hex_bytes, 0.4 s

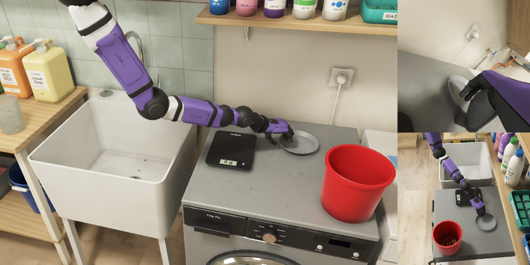R 298 768 1024, 31 95 11, 89 -33 32, 29, tips 15 26 122, 21 70 123, 4 70 123, -12 71 120, -28 72 108. Camera 1651, -1 58 82, 100 2 0

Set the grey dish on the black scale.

7FC80F846800800800AE7800800800800800800800800800800800800800800800
